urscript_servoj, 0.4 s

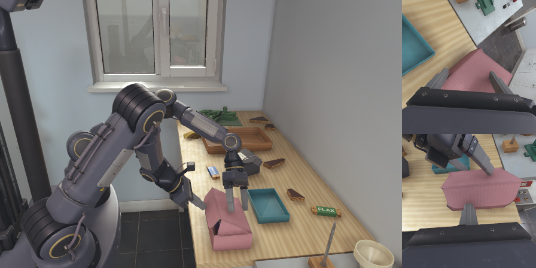R joints -33 48 10 120 -107 51 134, 456 13 88, 71 -4 -71, -5 -100 0, 0. L joints 16 65 45 72 -25 52 -19, 576 -15 88, -3 -65 -76, -66 -56 50, 98. Torso joints 533. Base. Camera 287 -776 736, 18 89 -42, 98 -18 3
servoj([-0.5818, 0.8294, 0.1729, 2.0980, -1.8698, 0.8958, 2.3426]) # right
rq_move(255) # right
servoj([0.2706, 1.1389, 0.7845, 1.2640, -0.4364, 0.9147, -0.3377]) # left
rq_move(29) # left
set_torso([0.533])
set_base([0.000, 0.000, 0.0000])

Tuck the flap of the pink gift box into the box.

servoj([-0.5618, 0.8416, 0.1608, 2.0623, -1.8833, 0.8759, 2.3183]) # right
servoj([0.2692, 1.1376, 0.7836, 1.2657, -0.4356, 0.9164, -0.3343]) # left
set_base([0.000, 0.000, 0.0001])
